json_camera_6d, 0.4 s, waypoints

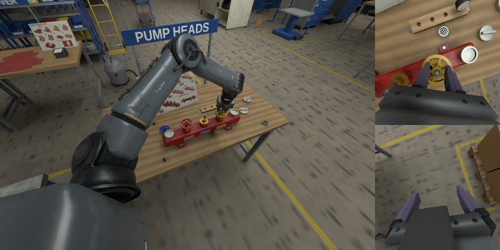R 239 650 437, 46 45 77, 26 76 -60, 94. L 218 -96 851, 4 36 93, 99 10 -8, 37. Base. Head 75 52. Camera 1594, 0 -62 -78
{"right": {"position": [0.239, 0.650, 0.437], "rotation": [0.849, -0.476, -0.229, 0.264, 0.758, -0.597], "gripper": 0.094}, "left": {"position": [0.218, -0.096, 0.851], "rotation": [0.124, -0.927, 0.355, 0.992, 0.103, -0.077], "gripper": 0.037}, "base": [0.000, 0.000, 0.000], "head": [1.305, 0.900]}

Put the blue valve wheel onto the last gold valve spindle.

{"right": {"position": [0.239, 0.650, 0.437], "rotation": [0.849, -0.476, -0.229, 0.264, 0.758, -0.597], "gripper": 0.094}, "left": {"position": [0.217, -0.105, 0.838], "rotation": [0.124, -0.927, 0.355, 0.992, 0.103, -0.078], "gripper": 0.038}, "base": [0.000, 0.000, 0.000], "head": [1.304, 0.901]}
